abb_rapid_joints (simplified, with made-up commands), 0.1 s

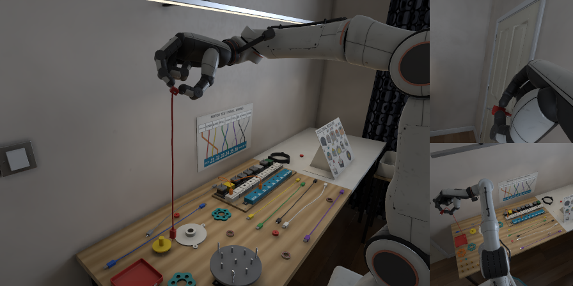R joints 17 1 91 -67 -110 152, 532 139 628, -8 72 -69, 56 61 56, 2, tips 25 49 155, 26 81 157, 10 65 88, -14 61 79, -31 60 72. Torso joints 536. Base. Camera 125 539 717, 56 -75 -35, -80 -60 1
MoveAbsJ [17.2,0.6,91.1,-66.7,-110.2,151.5], v10, fine, tool0;
g_MoveTo 2.0;
Set_thumb [24.6,49.2,154.8];
Set_index [25.7,80.5,157.0];
Set_middle [9.5,64.6,88.4];
Set_ring [-14.1,61.4,79.4];
Set_little [-31.3,59.6,72.0];
Set_torso [535.7];
Set_base [0.0,0.0,0.0];

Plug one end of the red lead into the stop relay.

MoveAbsJ [17.2,0.6,91.2,-66.6,-110.2,151.5], v300, fine, tool0;
g_MoveTo 0.0;
Set_thumb [25.1,56.0,152.0];
Set_index [26.8,75.1,154.8];
Set_middle [9.5,64.6,88.3];
Set_ring [-14.8,61.0,79.7];
Set_little [-30.8,59.5,71.9];
Set_base [-11.3,-43.0,0.0];
